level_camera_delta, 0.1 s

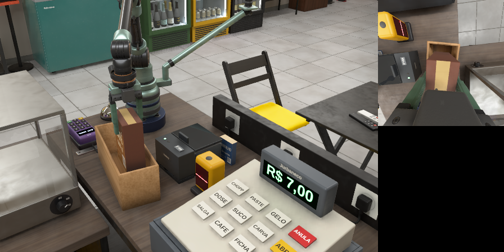R -178 566 993, 0 100 0, -91 0 -41, 59. Camera 791, 0 49 87, 100 1 0

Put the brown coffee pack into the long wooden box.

R500541499500500500490
